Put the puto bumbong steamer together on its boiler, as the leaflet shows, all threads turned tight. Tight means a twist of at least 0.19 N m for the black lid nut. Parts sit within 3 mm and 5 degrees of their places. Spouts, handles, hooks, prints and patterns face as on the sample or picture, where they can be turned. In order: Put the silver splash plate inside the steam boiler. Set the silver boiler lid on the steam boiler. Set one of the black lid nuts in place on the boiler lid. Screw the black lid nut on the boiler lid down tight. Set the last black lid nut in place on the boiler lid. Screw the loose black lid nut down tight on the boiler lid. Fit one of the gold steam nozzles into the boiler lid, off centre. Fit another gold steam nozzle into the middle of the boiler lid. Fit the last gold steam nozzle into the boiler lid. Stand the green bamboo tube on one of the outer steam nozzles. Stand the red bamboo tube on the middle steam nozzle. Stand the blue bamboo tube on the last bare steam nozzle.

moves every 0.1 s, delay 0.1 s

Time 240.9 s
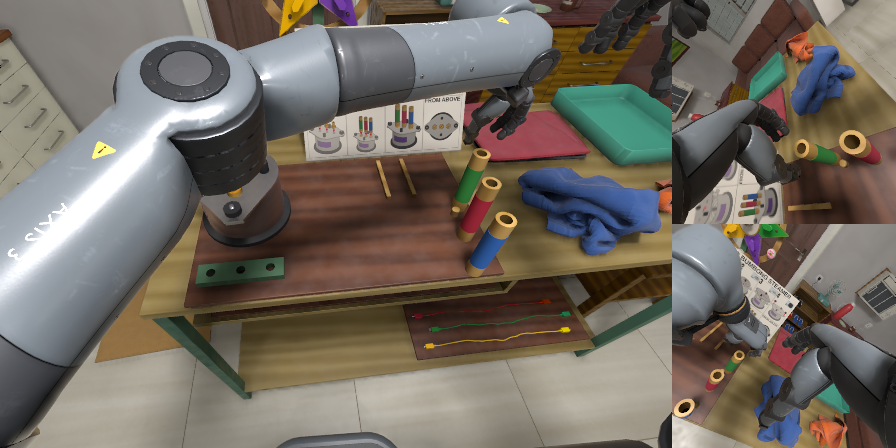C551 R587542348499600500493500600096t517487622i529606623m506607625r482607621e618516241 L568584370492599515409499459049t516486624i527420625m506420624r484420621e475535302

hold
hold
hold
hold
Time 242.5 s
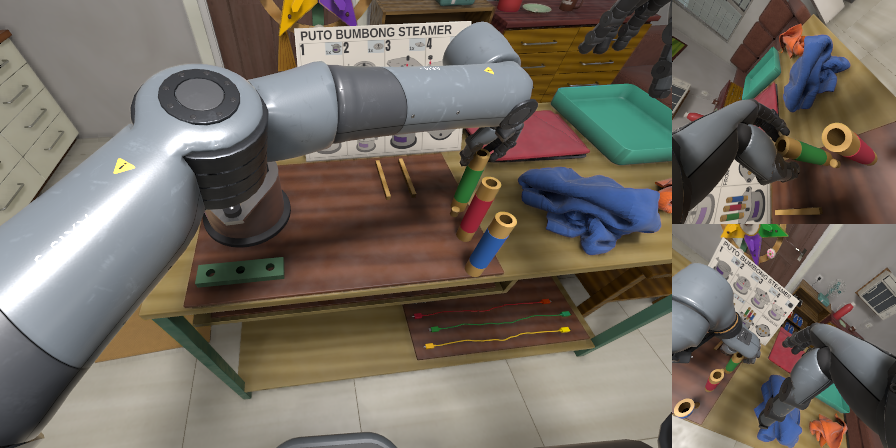C551 R587542348499600500493500600096t517487622i529606623m506607625r482607621e619516240 L568595369493599515409500459042t517481623i526423625m506422624r485421621e474539303

hold
Lt500497500i500503500m500503500r500504500
Lt500495500i500505500m500505500r500506500
L500500500r501506499
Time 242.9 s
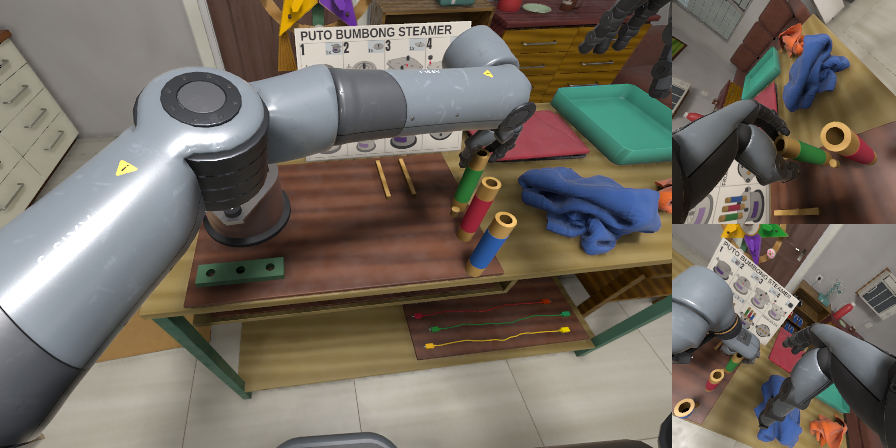C551 R587542348500600500493500600096t517487622i529606623m506607625r482607621e619516240 L568595369493599515409500459040t517481624i526425625m506425624r485425622e474539303

Lt500496500i500505500m500505500r501506499
Lt500497500i500505500m500505500r500505500
Lt500497500i500505500m500505500r500504500
Lt500496500i500505500m500505500r500505500
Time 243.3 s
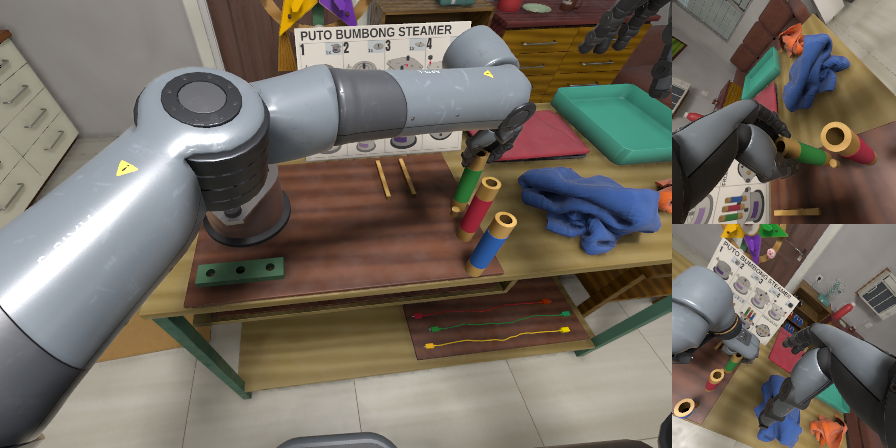C551 R587542348499600500493500600096t517487622i529606623m506607625r482607621e619516240 L568595369493599515409500459030t517477624i526431625m506431624r485432621e474539303

Lt500496500i500505500m500505500r500505500
Lt500499500i500501500m500505500r500505500
Lt500501500m500505500r500505500
Lt500494499i500504499m500500499
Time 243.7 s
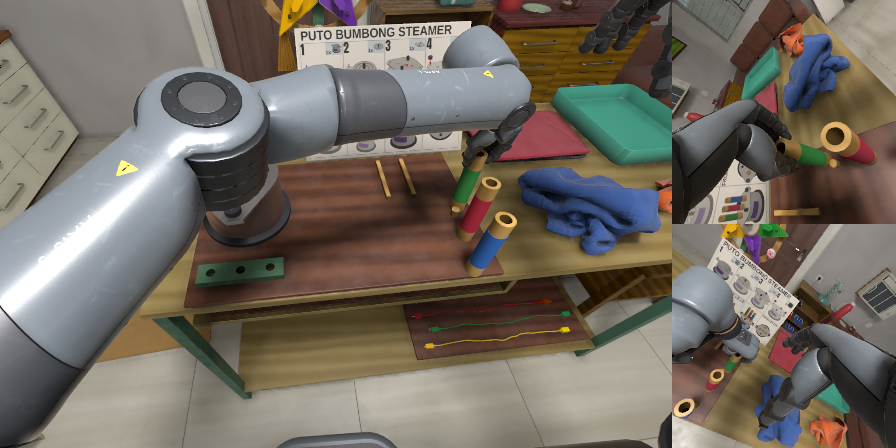C551 R587542348499600500493500600096t517487622i529606623m506607625r482607621e619516240 L568595369493599515409500459026t517477624i525433625m506436625r486438621e474539303

Lt501486497i499508498m500501499
Lt501485496
Lt501487497i499508498m500503499
Lt502487497i499509498m500504499r500501500
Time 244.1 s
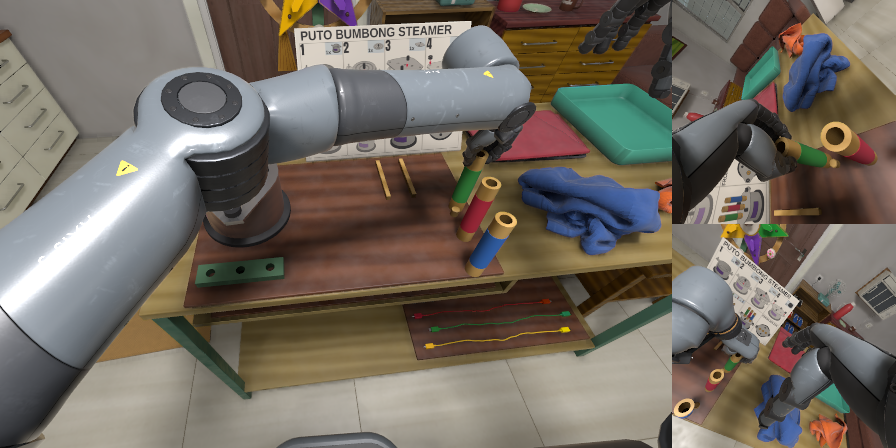C551 R587542348499600500493500600096t517487622i529606623m506607625r482607621e619516240 L568595369493599515409500459023t516473623i525433625m506435624r486440621e474539303

Li499510497
Lt502487497
Lt502486497
hold
L500498500t502485496i499510497
L500492500i499511497
L498484499m500504498
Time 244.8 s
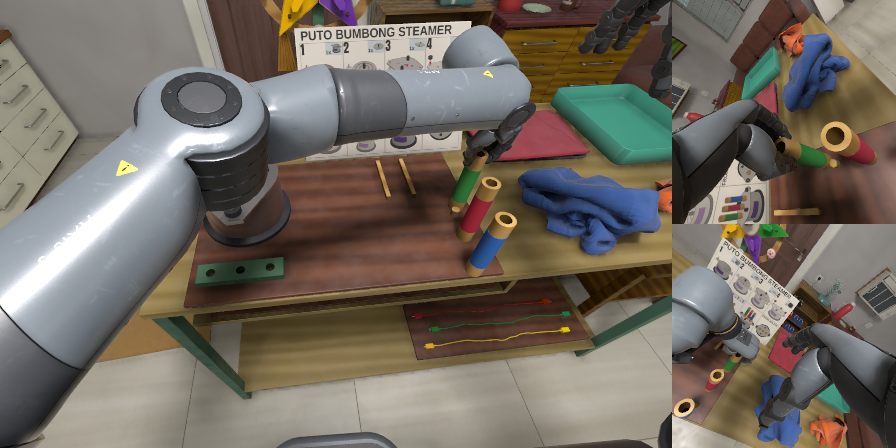C551 R587542348499600500493500600096t517487622i529606623m506607625r482607621e619516240 L568595369493599515409500459023t516474623i525434625m506435624r486441621e475539303

L492474500t503484496
L483470500e481479504
L467475502t503483496i499512497m500505499
L455481503t503482495
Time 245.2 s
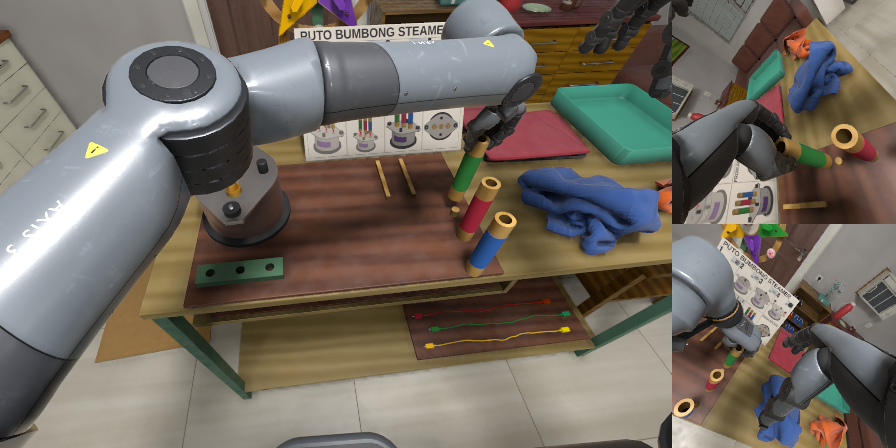C551 R587542348499600500493500600096t517487622i529606623m506607625r482607621e619516240 L562584369493598516409500459022t517473623i525434625m506435624r486441621e465531305

L449485504500500500500m500505498
L449485504t503483495i499513496e452487502
L450485503e454488498
L451485502e457491496
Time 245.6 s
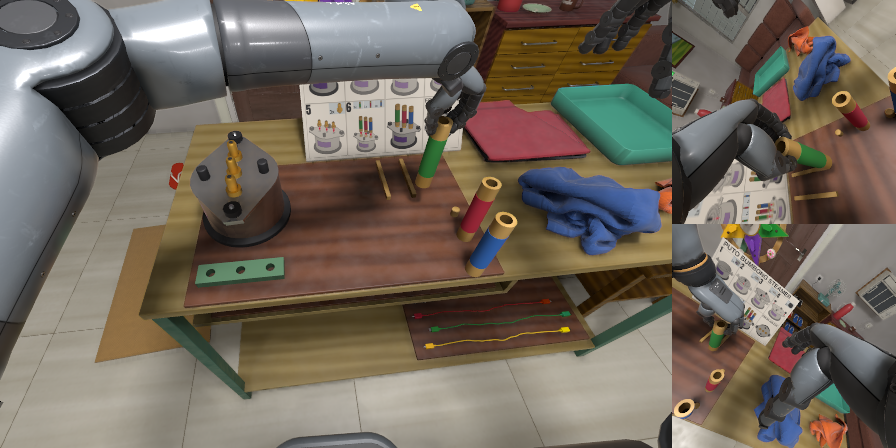C551 R587541348499600500493500600096t517487622i529606623m506607625r482607621e619515240 L541577371493598516409500459022t517473623i525433625m506435624r486441621e444526306

L451485503e458494493
L450486504e460495491
L449486504e462496489
L450485503e464497487
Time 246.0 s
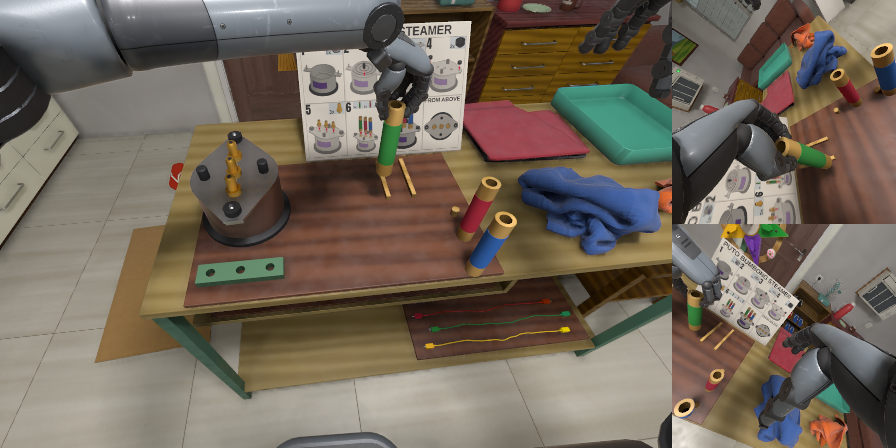C551 R587542348499600500493500600096t517487622i529606623m506607625r482607621e619516240 L520571372493598516409500459022t517473623i525433625m506436624r486441621e426523302

L451485503e467499487
L451484503e469498486
L450485503e471498485
L450485503e473499484
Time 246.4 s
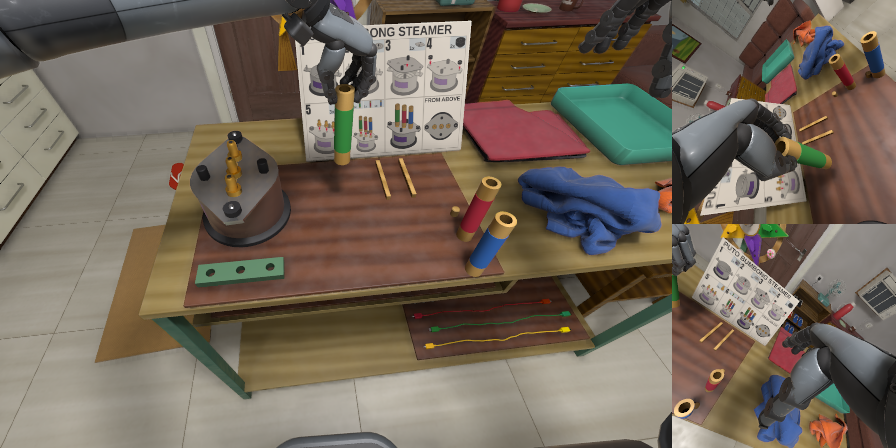C551 R587542348499600500493500600096t517487622i529606623m506607625r482607621e619515240 L498564373493598516409500459022t517473623i525433625m506436624r486441621e412523296

L450486503e476500484
L451484504e479499484
L451484504e481499485
L451485503e483500486
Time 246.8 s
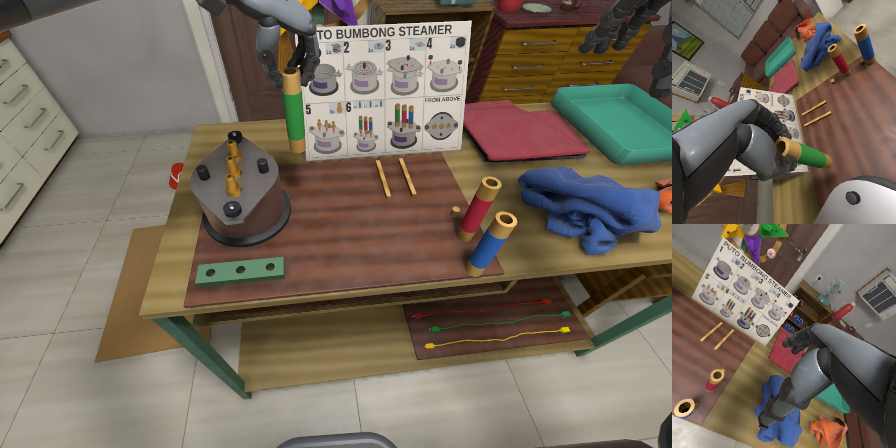C551 R587541348499600500493500600096t517487622i529606623m506607625r482607621e619515240 L476558375493598516409500459022t517473623i525433625m506436624r486441621e402522289

L451486503e485500486
L452486503
L457490503
L465497502
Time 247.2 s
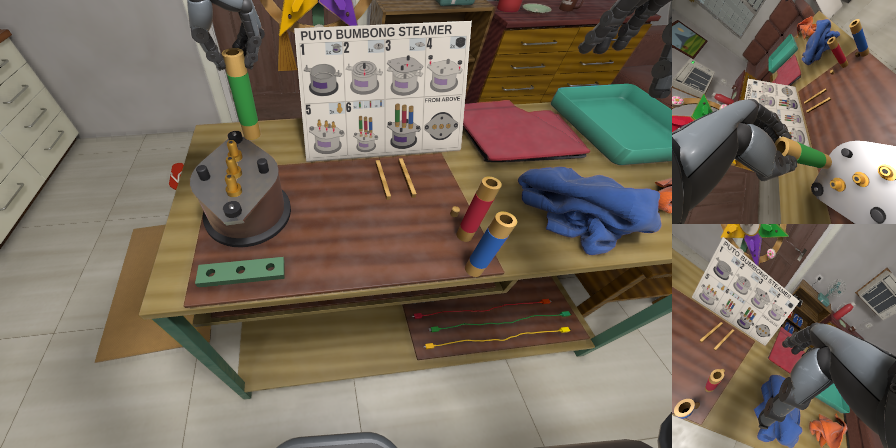C551 R587541348499600500493500600096t517487622i529606623m506607625r482607621e619516240 L455552376493598516409500459022t517473623i525433625m506436624r486441621e396523283

L480507502
L493512501
L500509500
hold
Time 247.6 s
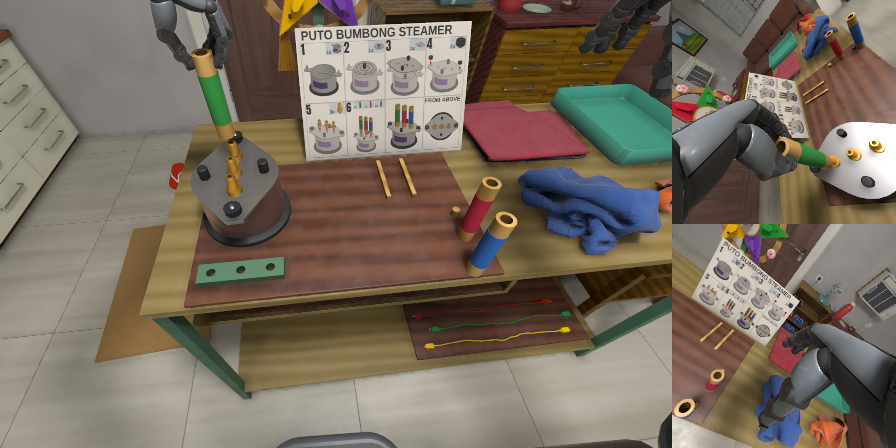C551 R587541348500600500493500600096t517487622i529606623m506607625r482607621e619516240 L447555376493598516409500459022t517473623i525433625m506436624r486441621e394525282

hold
hold
hold
L501501499
L503502499
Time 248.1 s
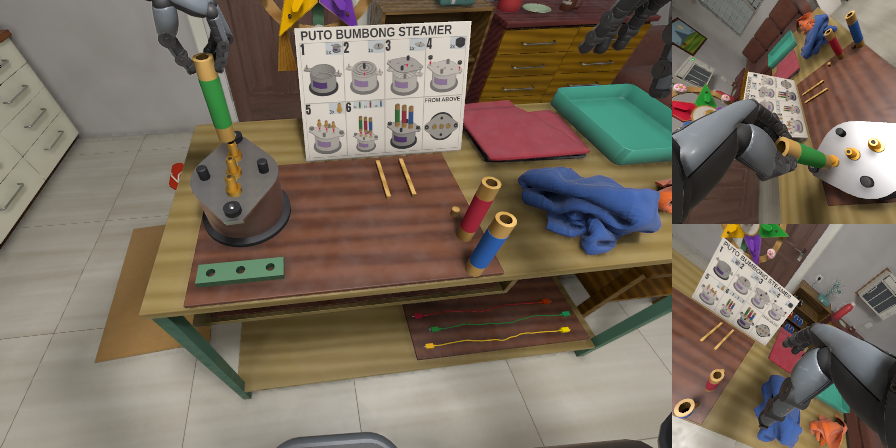C551 R587541348500600500493500600096t517487622i529606623m506607625r482607621e619516240 L448555376493598516409500459022t517473623i525433625m506436624r486441621e394525282

L504502498
L504503498
L501505499
L500506499
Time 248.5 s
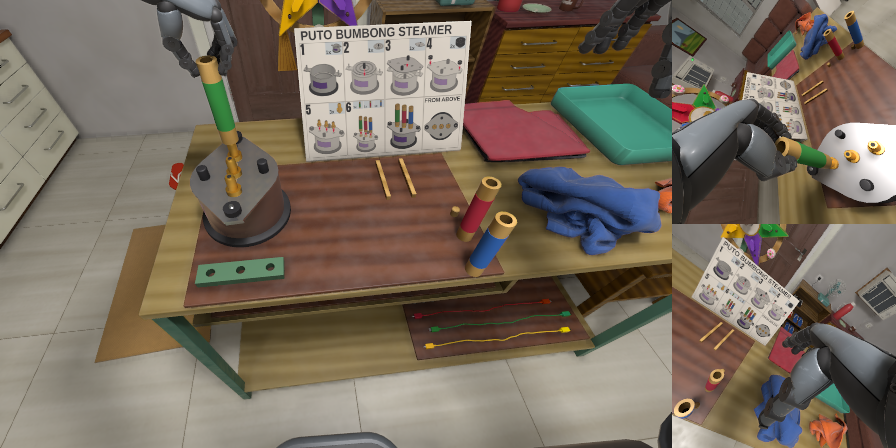C551 R587541348500600500493500600096t517487622i529606623m506607625r482607621e619516241 L449557376493598516409500459022t517473623i525433625m506436624r486441621e393525282

L499507500499500499500
L499509501
L499510503498500499500e502500502
L499510503498500499500
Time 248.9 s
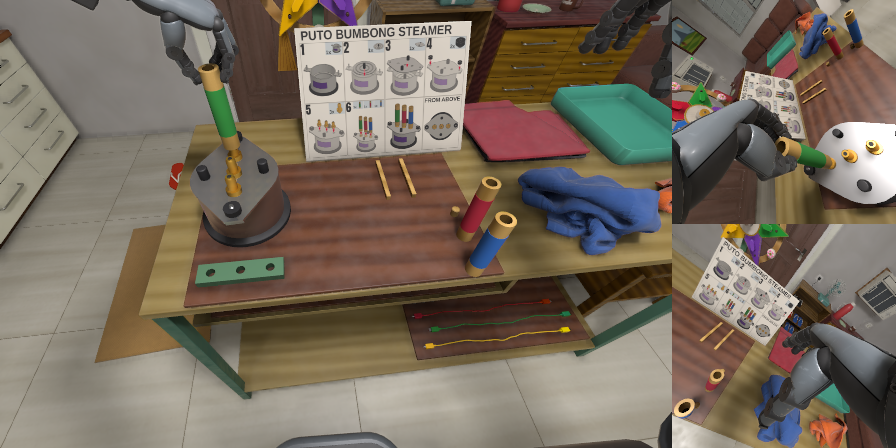C551 R587541348500600500493500600096t517487622i529606623m506607625r482607621e619516240 L449560376494599515409500459022t517473623i525433625m506436624r486441621e393526282

L499509502
L499509500
L499505499
hold
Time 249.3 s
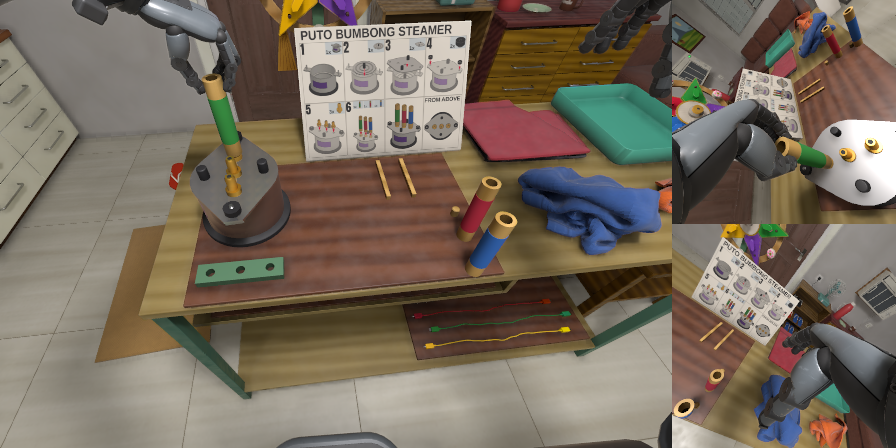C551 R587541348500600500493500600096t517487622i529606623m506607625r482607621e619516240 L449564377494599513409500459022t517473623i525433625m506436624r486441621e393527282

L500500500
hold
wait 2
Lt501491498i499507498m500502499
Lt500499500i500501500m500501500
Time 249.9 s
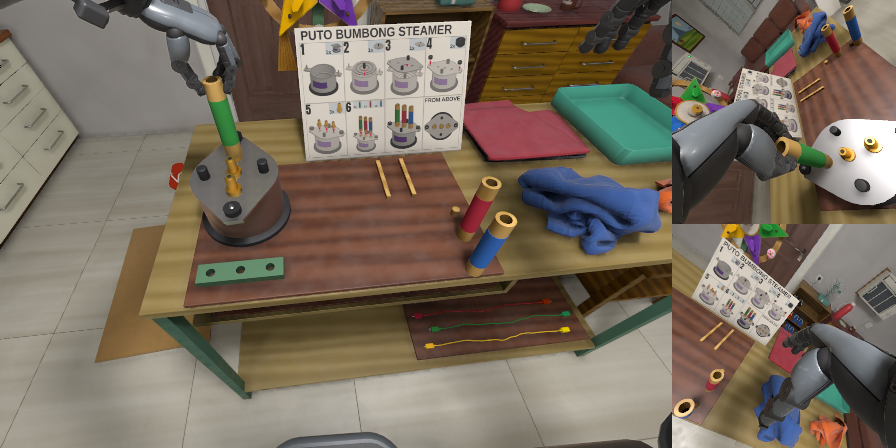C551 R587541348500600500493500600096t517487622i529606623m506607625r482607621e619516241 L448564377494599513409500459022t517473623i525433625m506435624r486441621e393527282

Lt500501500i500499500m500499500r500499500
Lt500501500i500498500m500498500r500498500
Lt500502500i500498500m500497500r500497500
Lt500502500i500497500m500497500r500496500
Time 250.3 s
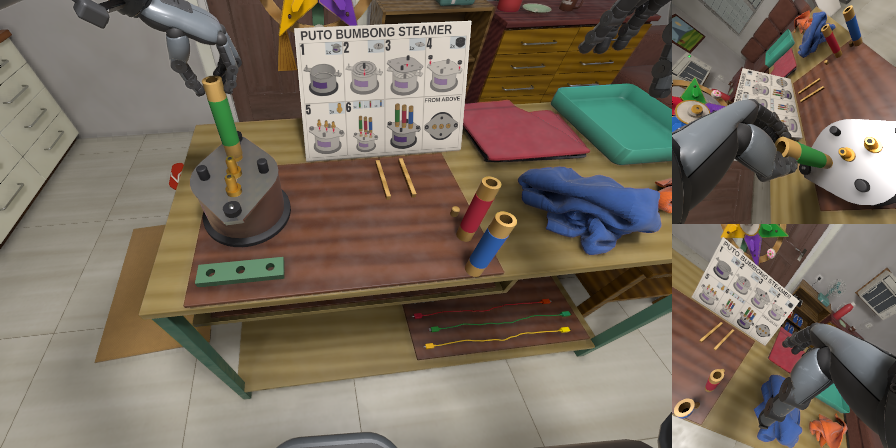C551 R587541348500600500493500600096t517487622i529606623m506607625r482607621e619516241 L448564377494599513409500459027t517476624i526431625m506433624r486439621e393527282

Lt500508500i501493500m500491500r499487500
Lt500507500i501493500r499486500
Lm500494500
hold
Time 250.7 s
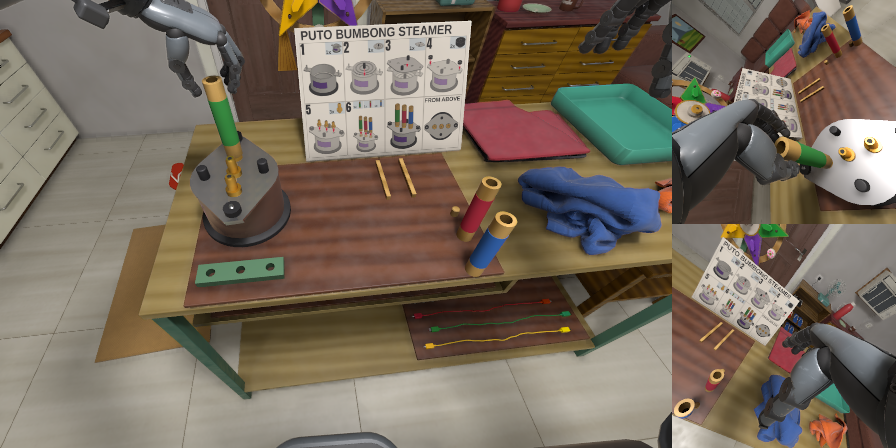C551 R587541348500600500493500600096t517487622i529606623m506607625r482607621e619516241 L448564377494599513409500459042t516483624i526424625m506425624r485425621e393527282

L500500500
hold
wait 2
L500493500
L501485499
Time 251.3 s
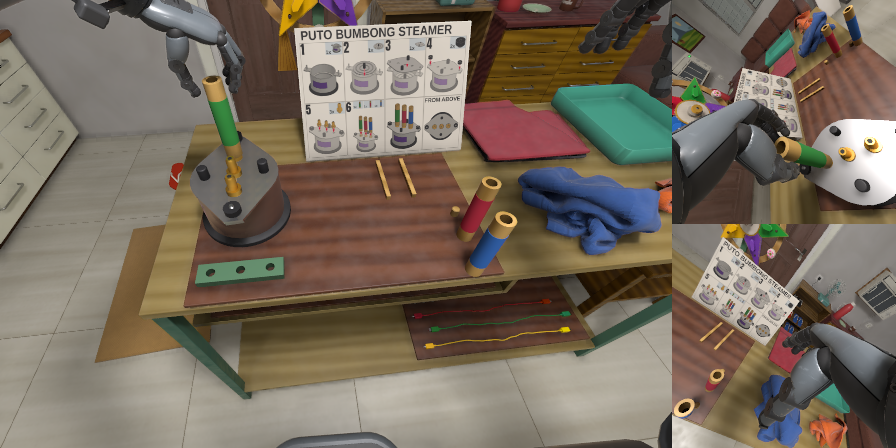C551 R587541348500600500493500600096t517487622i529606623m506607625r482607621e619516240 L448563377494599513409500459043t516483624i526423625m506424624r485424621e393527282

L508476497499501500500
L518473495499502500500m500499500r500499500
L532485493499503500500
L543501490499504499500e510495508
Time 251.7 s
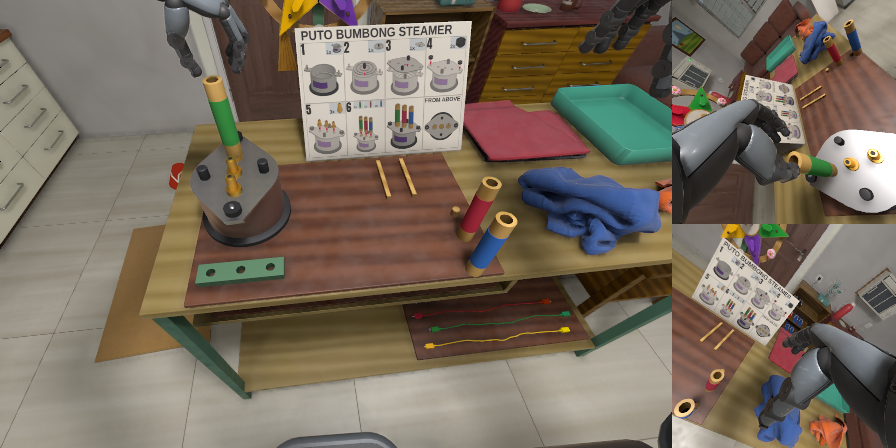C551 R587541348500600500493500600096t517487622i529606623m506607625r482607621e619516241 L456555375495599512408500462044t516483624i526423625m506423624r485423621e397524285

L548509489499504499500
L548511488498504499500t500501500i500499500
L548512488498504499500
L548511488499504500500m500499500r500499500e517499513
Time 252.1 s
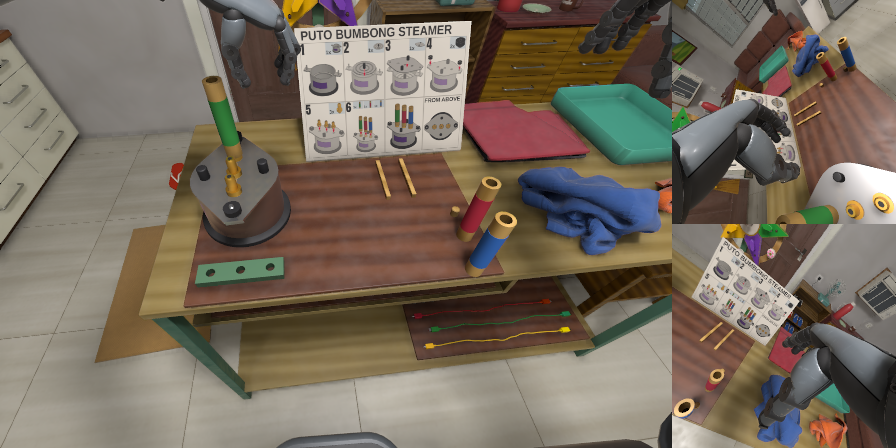C551 R587541348500600500493500600096t517487622i529606623m506607625r482607621e619516241 L477559370497599510405500467045t516484624i526423625m506423624r485423621e402524290

L549511489499504500500e519498513
L549511488498504499500e521500515
L549512488498504499500e522501514
L547512489499504499500i500499500e524501514
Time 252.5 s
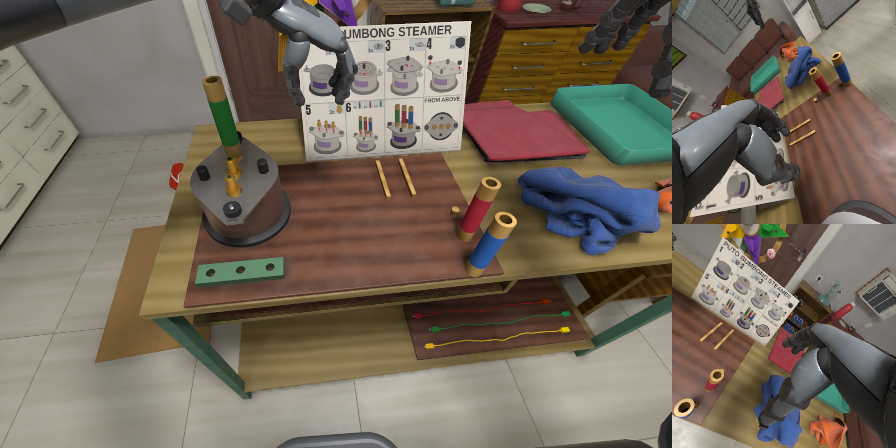C551 R587542348500600500493500600096t517487622i529606623m506607625r482607621e619516240 L499564365498600507404500473045t516484624i526422625m506422624r485422621e411524296

L548511489499504499500e527502514
L548511488499504499500t500501500m500499500r500499500e529502514
L548511488499504500500e531503513
L548511488498505500500e534504512
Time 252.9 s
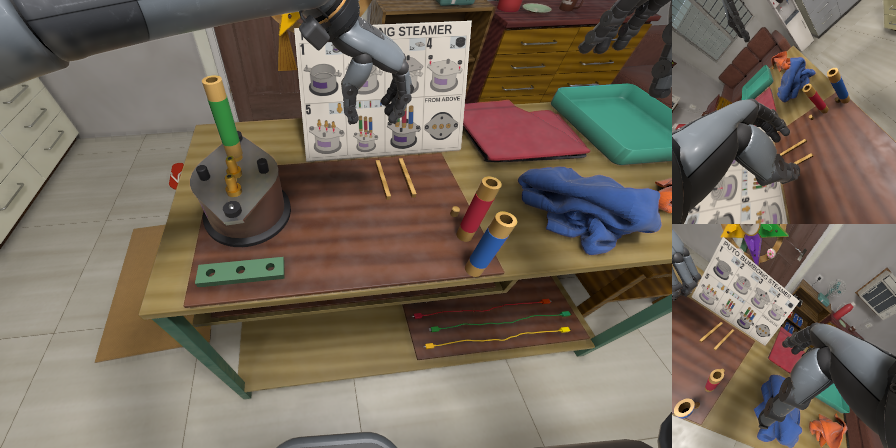C551 R587542348500600500493500600096t517487622i529606623m506607625r482607621e619516240 L520569360498600506402500479047t516485624i526422625m506421624r485421621e424525302

L548511488498505499500e535504510
L548511489499504499500t501501500i500499500m500499500r500499500
L548511488499504499500
L548512488499504499500t500501500
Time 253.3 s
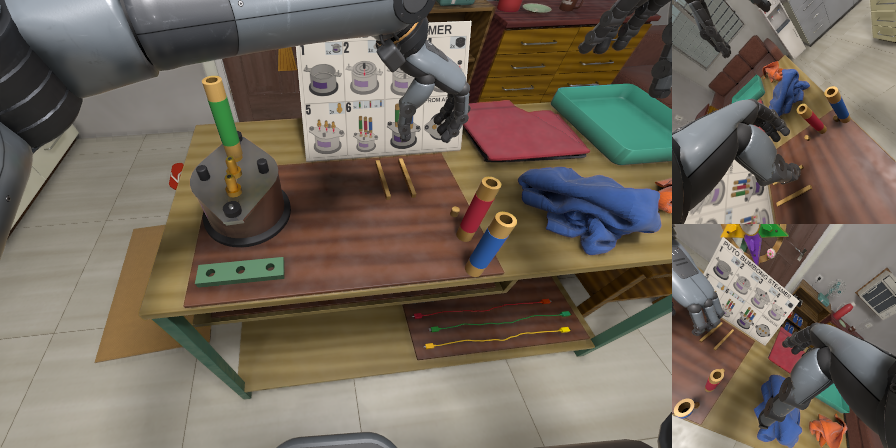C551 R587541348500600500493500600096t517487622i529606623m506607625r482607621e619516240 L541574355499600503401500486048t517485624i526421625m506421624r484421621e441527306

L548512489499504500500e543506501
L547512489499504500500
L542513489499503499500
L533516491499503499500
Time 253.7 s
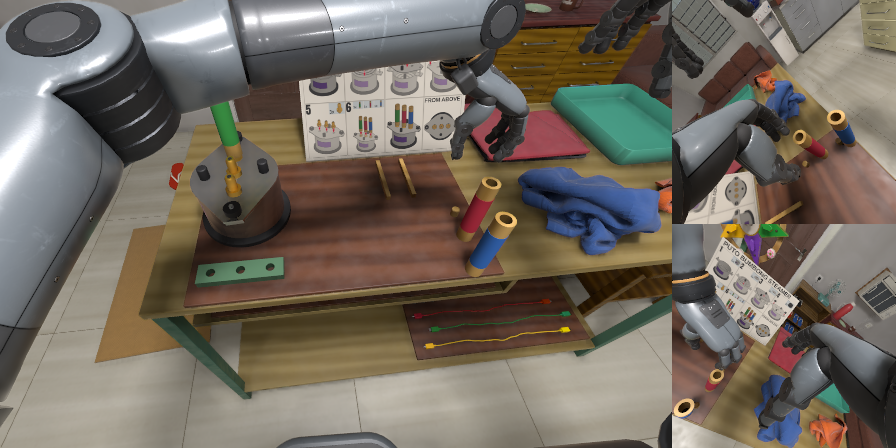C551 R587542348500600500493500600096t517487622i529606623m506607625r482607621e619516241 L561580350499600500400499491049t517486624i526421625m506420624r484420621e459531306

L518517496
L506515499
L500509500
hold
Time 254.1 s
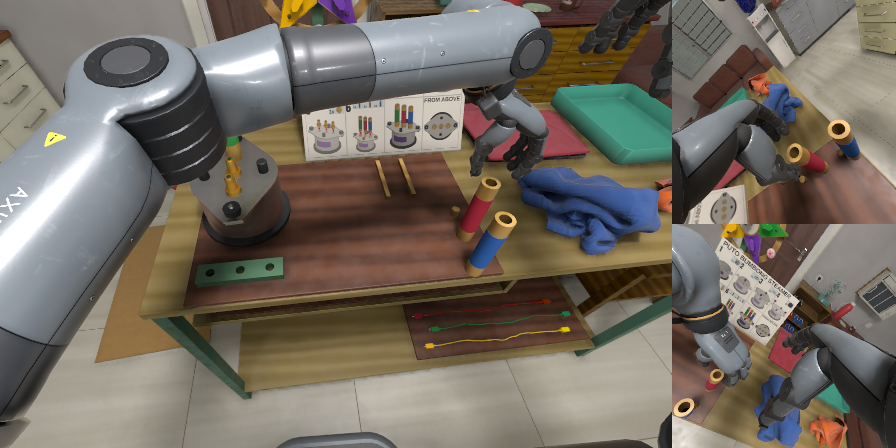C551 R587542348500600500493500600096t517487622i529606623m506607625r482607621e619516240 L566586349500600500400500493049t517486624i526421625m506420624r484420621e464535306

hold
hold
hold
hold
L500505500
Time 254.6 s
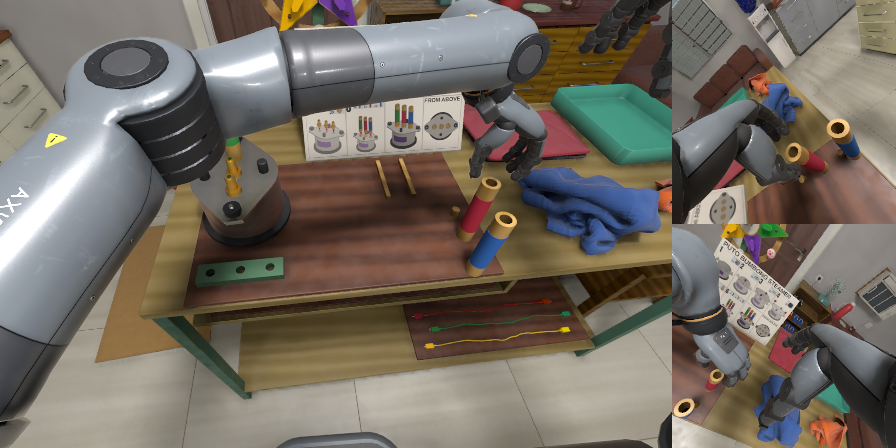C551 R587542348499600500493500600096t517487622i529606623m506607625r482607621e619516240 L566586349500600500400500493049t517486624i526421625m506420624r484420621e464535306

L500511500m500501500r500501500
L500515500e500503500
L500516500t500499500i500501500m500500501
L500515500t500495500i500503500m500501500r500501500
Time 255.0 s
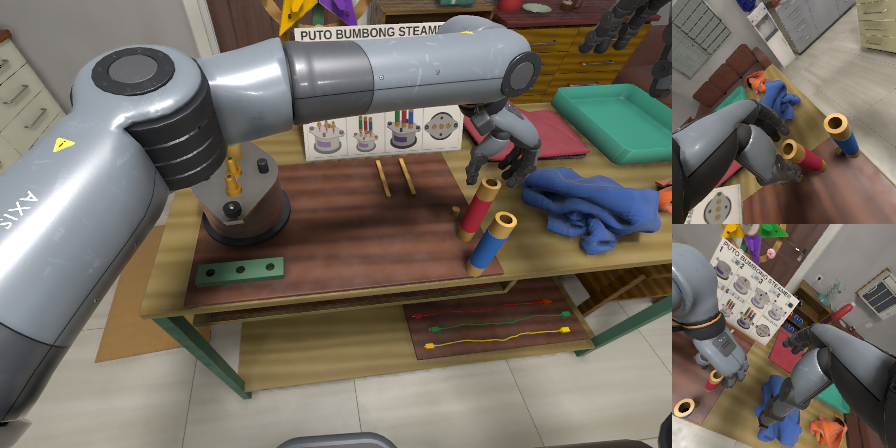C551 R587541348500600500493500600096t517487622i529606623m506607625r482607621e619516240 L566591349500600500400500493048t517486624i526421625m506421625r485421621e464537306

L499513500t500499500i500501500
hold
L500502499
hold
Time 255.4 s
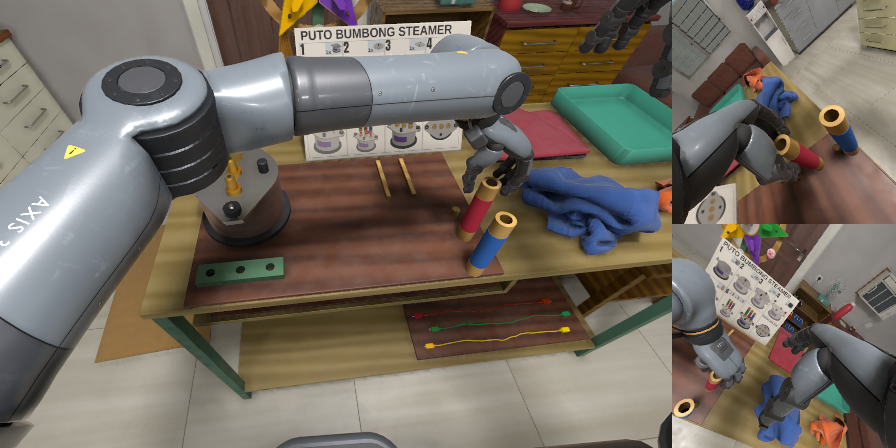C551 R587541348500600500493500600096t517487622i529606623m506607625r482607621e619516240 L566595349500600500400500493046t517484624i526422625m506422624r485422621e464539306

Lt500495500i499506500m500505500r500505500
hold
Li499506500m500505500r500505500
Lt500496500i499506500m500505500r500505500
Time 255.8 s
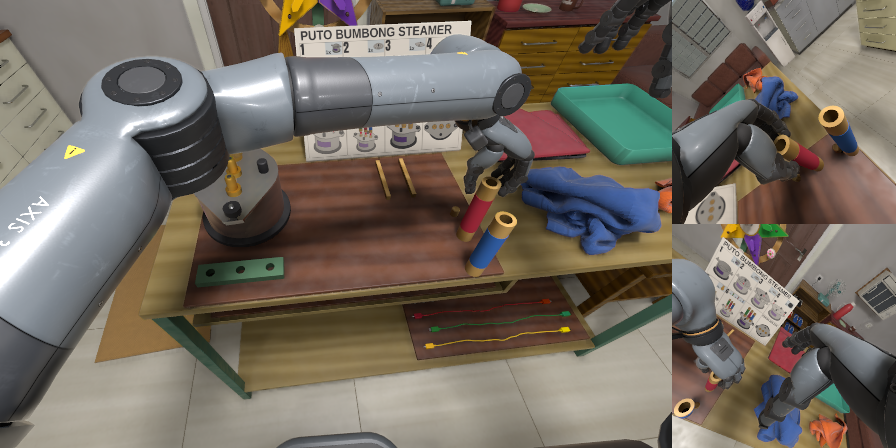C551 R587541348499600500493500600096t517487622i529606623m506607625r482607621e619516240 L566595349500600500400500493036t517480624i526428625m506427624r485427621e464539307

Lt500496500i499507500m500505500r500505500
Lt500496500i499507500m500505500r500505500
Lt500496500i499507499m500505500r500505500
Lt500495500i499507499m500505500r500505500
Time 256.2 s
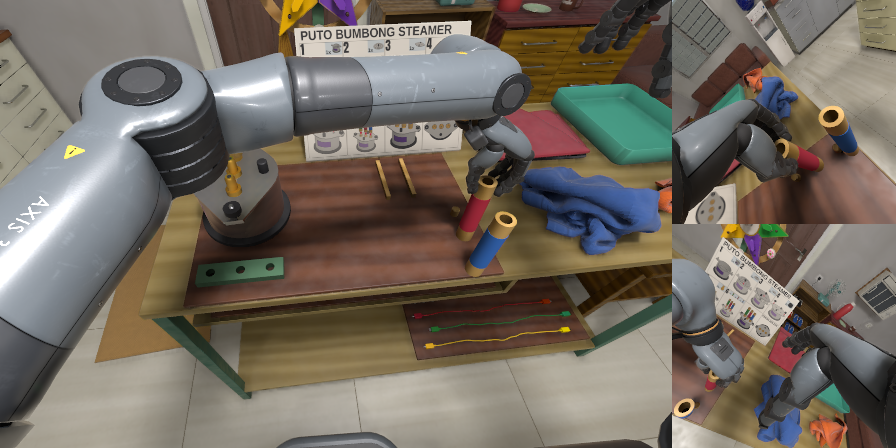C551 R587541348499600500493500600096t517487622i529606623m506607625r482607621e619516240 L566595349500600500400500493025t517476624i525436625m506433625r486433621e464539307

Lt500499500i500502500m500501500r500505500
Lt501492498i500504499m500501499r501506500
L500500500t502485496i499507497m500503498
Lt502481494i499510496m500505498
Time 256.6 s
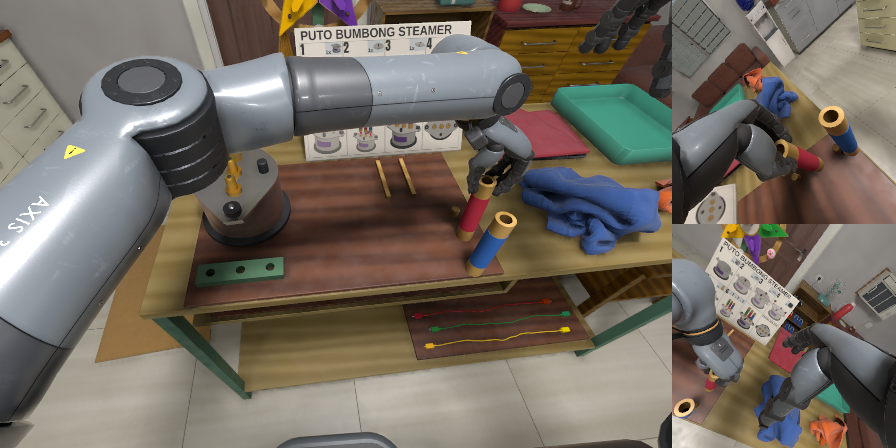C551 R587541348499600500493500600096t517487622i529606623m506607625r482607621e619516240 L566595349500600500400500493022t517474623i525438625m506433624r486440621e464539307

Lt501483495
Lt501483496i499512497m500507498r500502500
hold
hold
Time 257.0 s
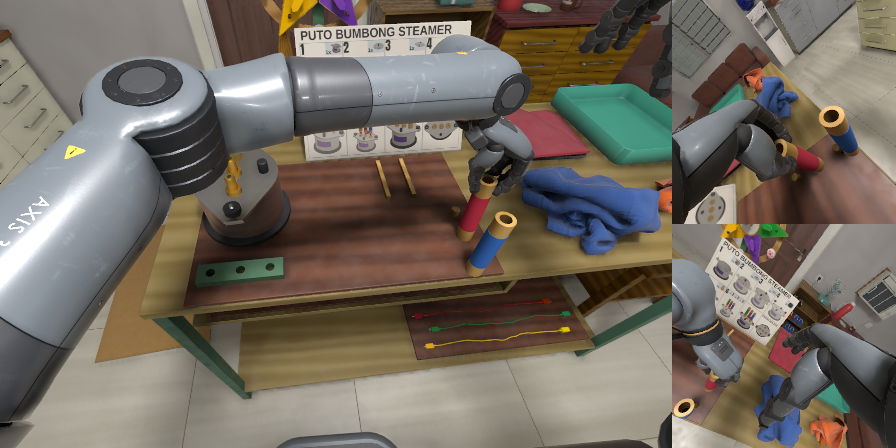C551 R587541348499600500493500600096t517487622i529606623m506607625r482607621e619516241 L566595349500600500400500493021t516474623i525438625m506433625r486442621e464539307

hold
L500492500
L498483500
L490474501
L479470502
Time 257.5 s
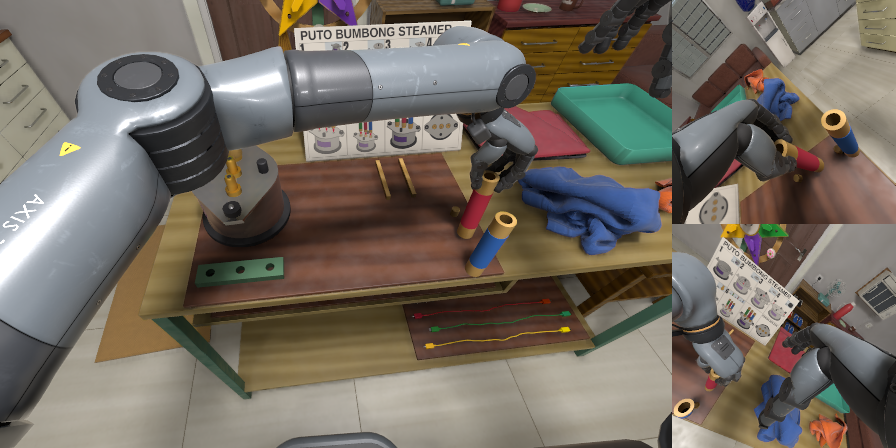C551 R587542348499600500493500600096t517487622i529606623m506607625r482607621e619516240 L565590349500600500400500493021t516474623i525438625m506433625r486442621e462536307

L465473505e467484503
L453480507t503482495i499510496e457486502
L448483507e454492501
L447484507e455494498
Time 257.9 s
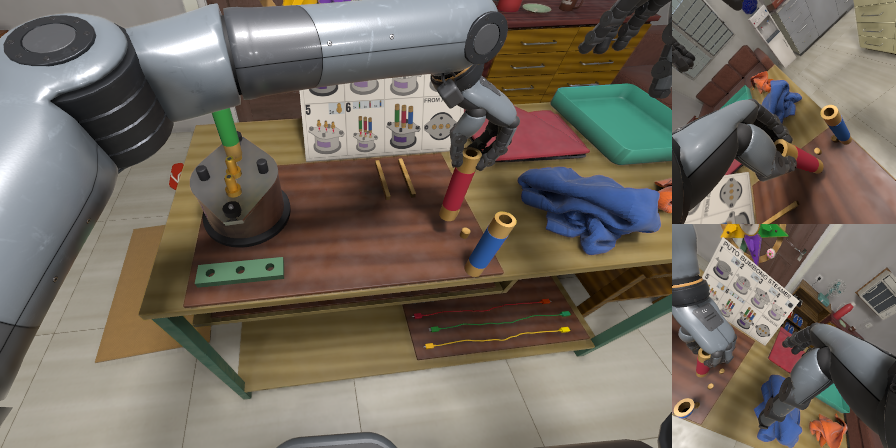C551 R587542348499600500493500600096t517487622i529606623m506607625r482607621e619516240 L549580351500600501400500493021t516474623i525438625m506433625r486442621e445530307

L447484507e457494495
L448484507e459495492
L448484506e462498491
L448484507e464498489
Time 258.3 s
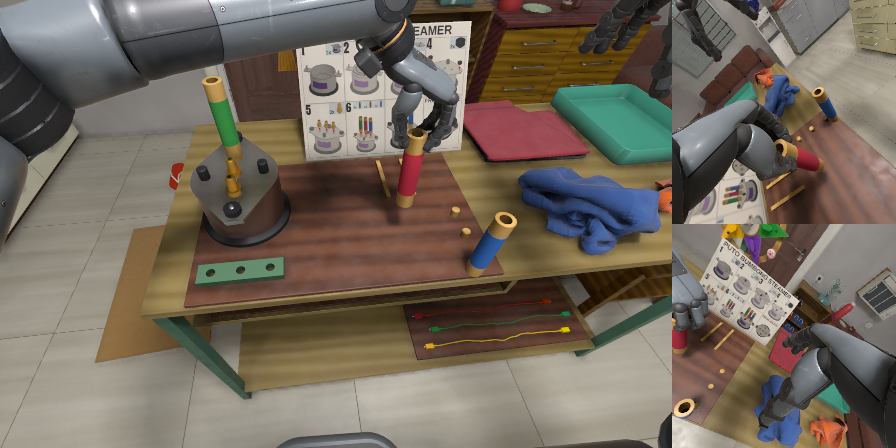C551 R587542348499600500493500600096t517487622i529606623m506607625r482607621e619516240 L527573354500600501400501493021t516473623i525438625m506433625r486442621e427528304

L447484507e467498488
L447483507e469497486
L447484507e472498486
L448484507e475498486
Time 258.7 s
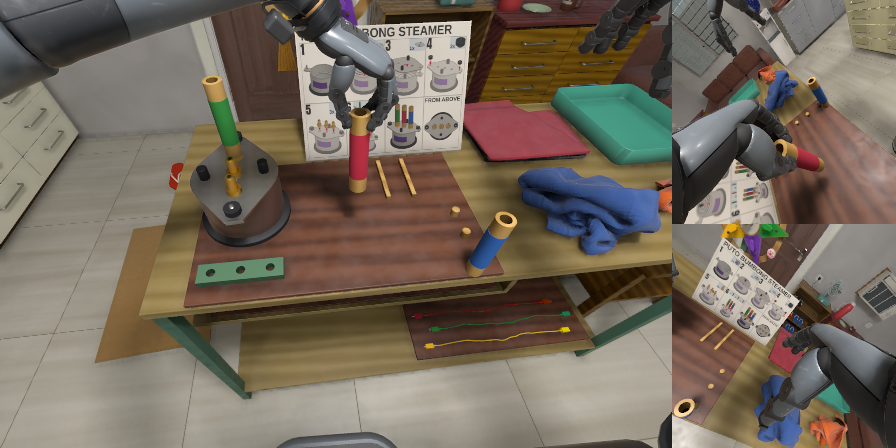C551 R587541348499600500493500600096t517487622i529606623m506607625r482607621e619516240 L504566357500600501400501493021t516473623i525438625m506433625r486442621e412527298

L448484507e477499486
L448484507e480499487
L448484507e482498486
L448483507e485498488
